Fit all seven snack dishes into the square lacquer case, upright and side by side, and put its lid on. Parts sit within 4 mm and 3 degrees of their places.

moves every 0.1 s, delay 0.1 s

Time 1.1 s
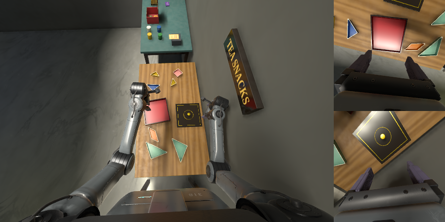C572 R575702318497600509545493589094e562649224 L468680326506600507510506401094e448644235 E497572

hold
R500502500 L500502500
R500508500e500508500 L500508500e500508500
R500516500e500517500 L500516500e500517500
R500522499e500522500 L500523499e500522500
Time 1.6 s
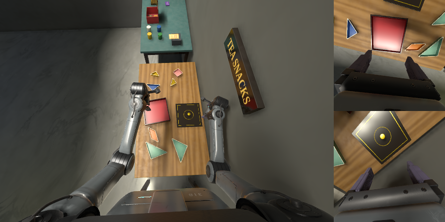C572 R575703318497600509545493589094e562649224 L468682326506600507510507401094e448645235 E497572

R500526500e499521500 L500526500e500522499
R500525500e499521500 L500525500e500521499
R500521500e500520500 L500521500e500521500
R500519501e500520500 L500519500e500520500
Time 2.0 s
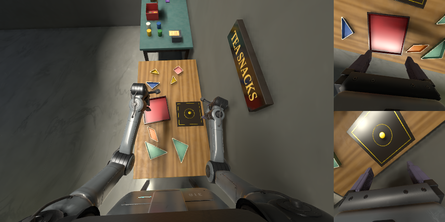C570 R575706324497600509546493589094e561651231 L468684333506600507510506401094e448646243 E497572

R500519500e500520500 L500519500e500520500
R500519500e500520500 L500519500e500520500
R499519500e500520500 L500519500e500520500
R500516500e501520500 L500515500e500520501
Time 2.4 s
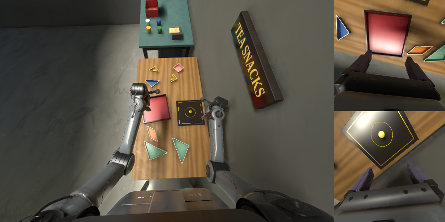C572 R576705315497600509545493589094e562650221 L469684323506600507510506401094e449646232 E497572

R500508500e502515500 L500508500e500514501
hold
hold
hold
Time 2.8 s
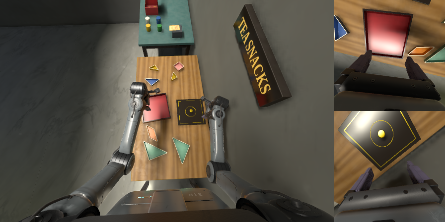C572 R574700316497600509545493589094e561648222 L468678325506600507510507401094e447643234 E497572

R500501500
hold
B502500503
B508501512
B516503523
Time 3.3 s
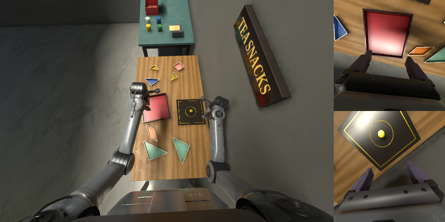C572 R574701316497600509545493589094e561648223 L468679325506600507510506401094e447643234 E497572

B524504535
B530505546
B536506555
B541508562
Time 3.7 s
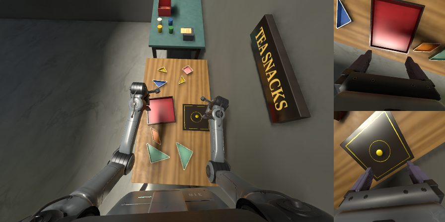C572 R572702319497600509544493590094e560650225 L465680326506600507512507401094e446645235 E497572

B546509568
B548510573
B550510576
B550510577
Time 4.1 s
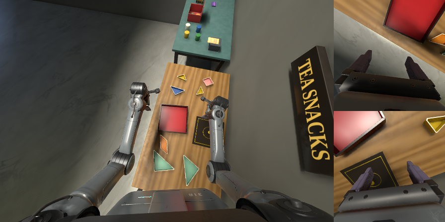C572 R567702318497600509543493590094e556649224 L460680324506600507513507401094e442645233 E497572

B550510575
B548510572
B544509567
B540508561
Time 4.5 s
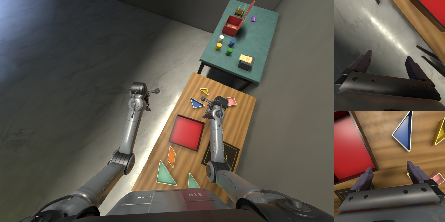C571 R572700319497600509544493590094e560648225 L465679326506600507512507401094e446643235 E497572

B535506553
B529505544
B522504534
B514502522
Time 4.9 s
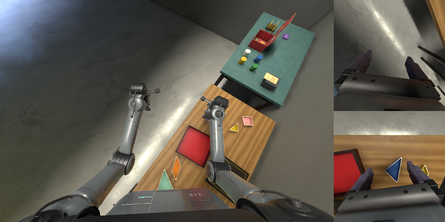C572 R571706320497600509544493590094e559654226 L464685327506600507511507401094e445649236 E497572

B507501510
hold
hold
hold
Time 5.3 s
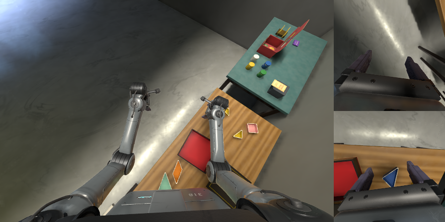C572 R575707314497600509545493589094e562655220 L468685322506600507510506401094e448650231 E497572

hold
hold
E491508
E469506
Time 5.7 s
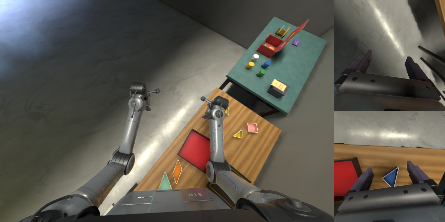C572 R575707314497600509545493589094e562655220 L468685322506600507511506401094e448650231 E497572

E439504
E408502
E380500
E360497
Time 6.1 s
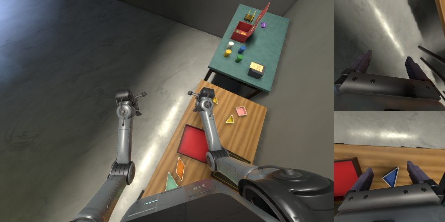C571 R557701334495600508524493597094e565649239 L451680318504600508532506405094e452644225 E481572

E348494
E346492
E353492
E370493
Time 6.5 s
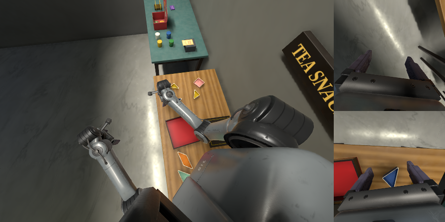C571 R489702344491600504463493593094e551649272 L413680269499600509581506442094e468645194 E444570

E396494
E428496
hold
hold
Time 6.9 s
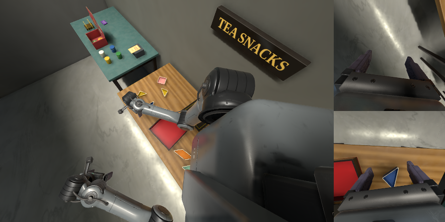C569 R440699330490600499423493564094e528647296 L408678227494600507599506488094e492642188 E419569

hold
hold
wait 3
R501501502500501500460
R503503506499502499460
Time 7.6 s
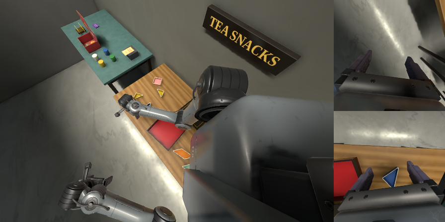C569 R439706320490600498419493559094e529654292 L413684216494600507600506494094e500649182 E417569

R508506514499504498460
R513510522498506496500
R519515531497509495460
R521518537497512494460
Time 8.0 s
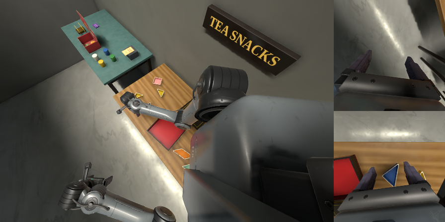C569 R442709326494600497423497563070e528654293 L413684216494600507600506494094e500649182 E417569

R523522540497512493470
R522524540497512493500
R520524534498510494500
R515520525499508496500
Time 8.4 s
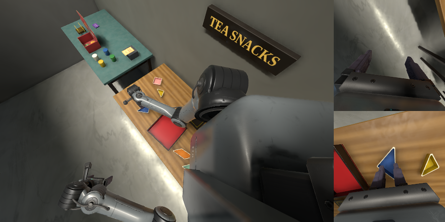C569 R452718343502600492436508576026e524653297 L413684216494600507600507494094e500649182 E417569

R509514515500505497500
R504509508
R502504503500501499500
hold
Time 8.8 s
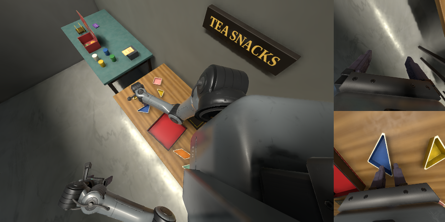C569 R456725350506599491442511581026e521652301 L413684216494600507600507494094e500649182 E417569

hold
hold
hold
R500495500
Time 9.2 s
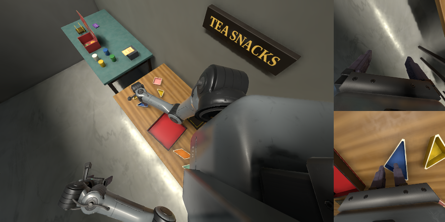C569 R456725350507599490443512581026e521652301 L413684216494600507600506494094e500649182 E417569

R500490500
R500488502
R499489505
R498496512500499500500
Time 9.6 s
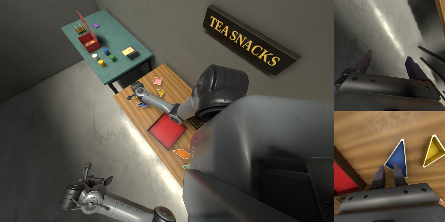C569 R456722351507599491443512581026e522652302 L413684216494600507600506494094e500649182 E417569

R497503520500498501500
R497507524500498501500
R497508523
R498507517500499500500
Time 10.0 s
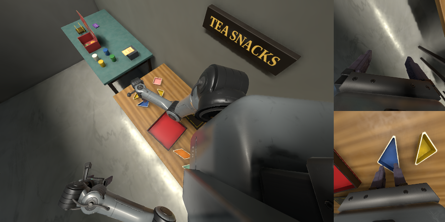C569 R455722358506599491441511580026e518650306 L413684216494600507600507494094e500649182 E417569

R499505509
hold
hold
R500500500
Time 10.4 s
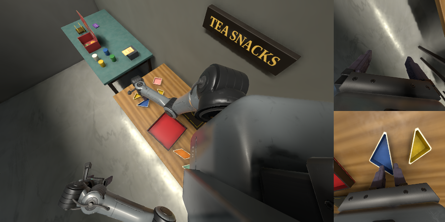C569 R455724363506599490441512580026e515648309 L413684216494600507600506494094e500649182 E417569

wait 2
R499510501
R499520502
R499523502
R500521501
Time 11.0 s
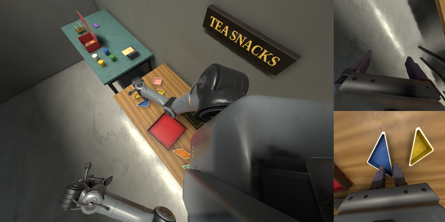C569 R454729364506599490441512580026e513648310 L413684216494600507600507494094e500649182 E417569

R500516500
R501510500
R500505500501500500500
hold
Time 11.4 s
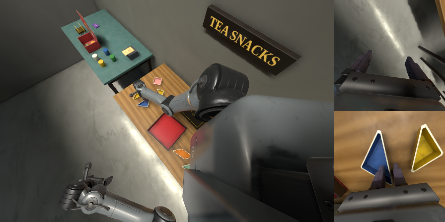C569 R454736364507599490441512580026e510646311 L413684216494600507600507494094e500649182 E417569

hold
R500500500500500500474
hold
hold
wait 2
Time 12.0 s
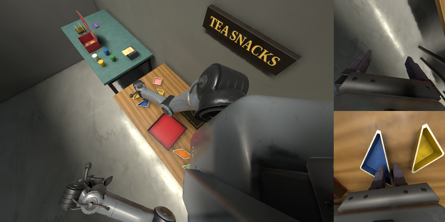C569 R454736364507599491441511580025e510646311 L413684216494600507600506494094e500649182 E417569

hold
hold
hold
R500492500
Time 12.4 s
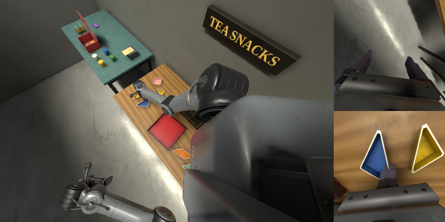C569 R454736364507599491441511580002e510646311 L413684216494600507600506494094e500649182 E417569

R501483500
R501475498500497500500
R503471495500492500500
R504474489499484500500
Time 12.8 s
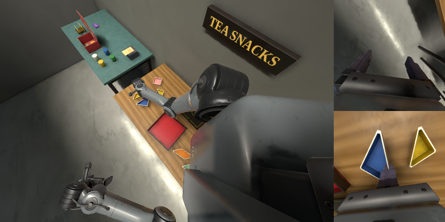C569 R455728363506599492438510578002e513648309 L413684216494600507600506494094e500649182 E417569

R507482485499477499500
R509491482500471499500
R509497480500467500500
R509500479499466500500
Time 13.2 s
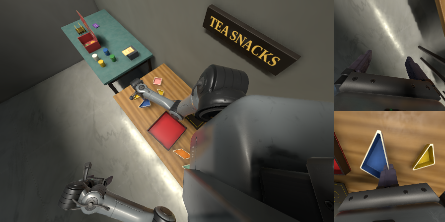C569 R458721357510599495413511549002e522651306 L413684216494600507600506494094e500649182 E417569

R509500479499466500500
R509500480500467500500
R509500480500466500500
R509500480500466500500
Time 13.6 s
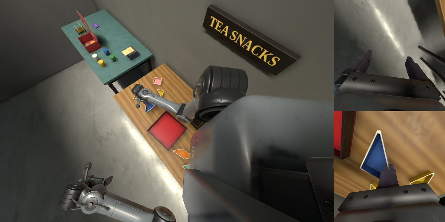C569 R462721347511599500401511499002e532653302 L413684216494600507600506494094e500649182 E417569

R508500480500466500500
R508501479499466500500
R508500479499466500500
R509500479500467500500
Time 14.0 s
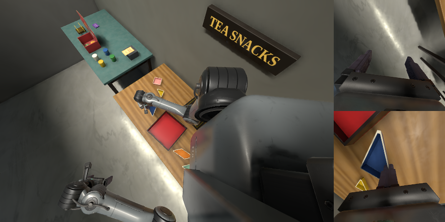C569 R466721338509599506415511449002e542654300 L413684216494600507600506494094e500649182 E417569

R509500479500467500500
R508500479500466500500
R508500479500466499500
R508500480500466499500e514498505
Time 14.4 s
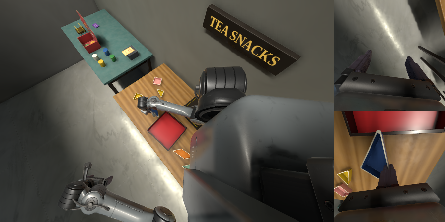C569 R469721329505599510452512413002e551654299 L413684216494600507600506494094e500649182 E417569

R508500480499466500500e513497506
R508500479499466500500e514497506
R508500478500467500500
R507500478500467500500
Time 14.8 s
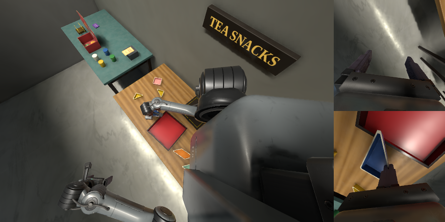C569 R473721319500599511502511401002e558652302 L413684216494600507600506494094e500649182 E417569

R507500479500466500500
R507500479499466500500
R509500478499466499500
R508500477500466500500
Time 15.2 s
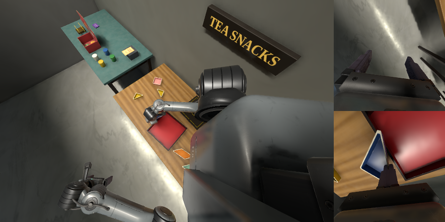C569 R476721310494599509551511415002e563650309 L413684216494600507600506494094e500649182 E417569

R508500478500466500500
R508500479500466500500
R508500477500467500500
R508501478500467500500
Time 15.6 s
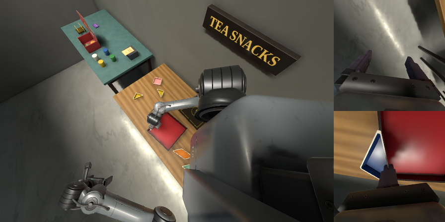C569 R480721300490599506587512452002e564646321 L413684216494600507600506494094e500649182 E417569

R508502479499468500500
R507503482499472500500
R506505485500477500500
R503505490500486500500
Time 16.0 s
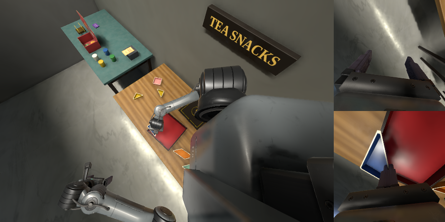C569 R484722291488599500599512496002e560642332 L413684216494600507600506494094e500649182 E417569

R501503495500494500500
R500501499500498500500
R500500500
R500500500500500500500
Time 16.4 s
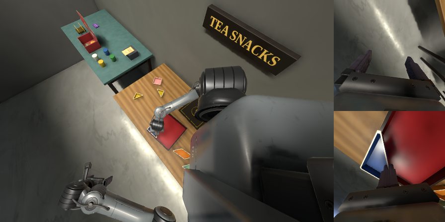C569 R484724289489599500599511505002e557641335 L413684216494600507600506494094e500649182 E417569

hold
hold
R500504500
R500509500
R500513500
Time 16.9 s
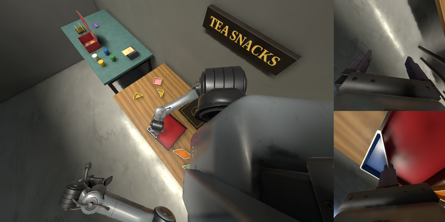C569 R484725289489599499599511505002e557641335 L413684216494600507600506494094e500649182 E417569

R500515500500499500500
R500516500
R500515501
R500512500
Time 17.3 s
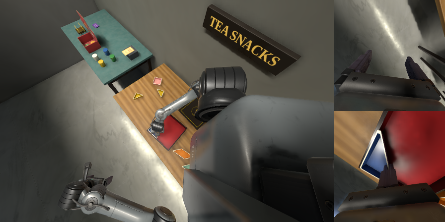C569 R484732289489599499599511506002e555641336 L413684216494600507600507494094e500649182 E417569

R499509500
hold
R500501501
hold
hold
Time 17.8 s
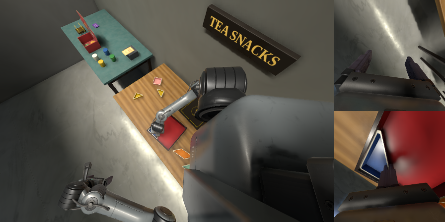C569 R484735289489599499599511506002e554641336 L413684216494600507600506494094e500649182 E417569

R500500500
hold
hold
hold
R499500500500500500514
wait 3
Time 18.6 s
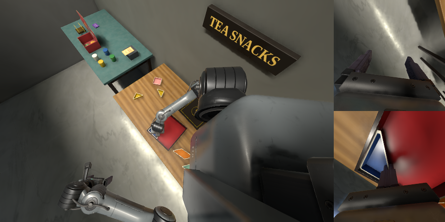C569 R484735289489599499599511506009e554641336 L413684216494600507600506494094e500649182 E417569

hold
R501500500
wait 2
R500494500
R500487501
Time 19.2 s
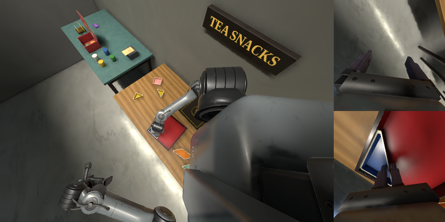C569 R484735289489599499599511506016e554641336 L413684216494600507600506494094e500649182 E417569

R498479505500502500500
R495474509500504500500
R489475518500508500500
R483480529500512499503
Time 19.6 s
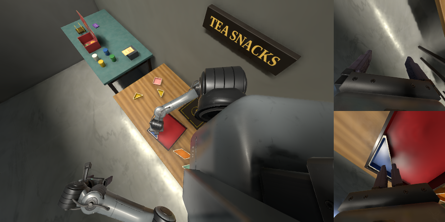C569 R483725292488599500599512502016e556641336 L413684216494600507600506494094e500649182 E417569

R480488537500515499500
R477496541500517500500
R475500544500518500500
R475500544500518500500
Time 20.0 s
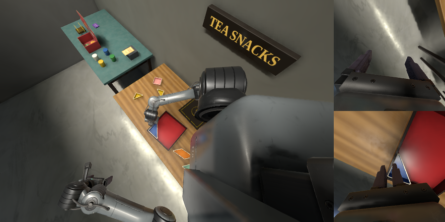C569 R473721309489599502597511478019e555643333 L413684216494600507600506494094e500649182 E417569

R475499543501518500500e481503498
R476500543501517500500e480503499
R476500544500517500500
R475500545500518500500
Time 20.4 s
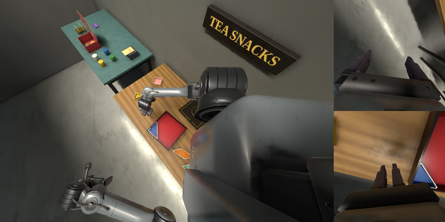C569 R462721328490599505588511453019e546644332 L413684216494600507600507494094e500649182 E417569

R475499544501518500500
R475500543501518500500
R476500543500518500500
R476501544500518500500
